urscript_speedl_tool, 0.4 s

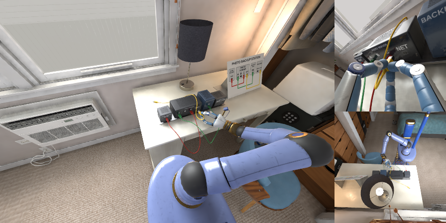R 245 587 497, -78 6 62, 32 90 31, 3, tips 0 -13 145, 3 2 141, -10 7 144. Base. Camera 654, 0 75 66, 100 0 0

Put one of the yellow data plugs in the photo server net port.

speedl(in_tool([-0.001, 0.031, 0.027, 0.01, 0.01, 0.01]), a=5)
rq_move(255)
set_thumb([0.000, 0.000, 0.000])
set_index([0.000, 0.000, 0.000])
set_middle([0.000, 0.000, 0.000])
set_base([0.000, 0.000, 0.000])
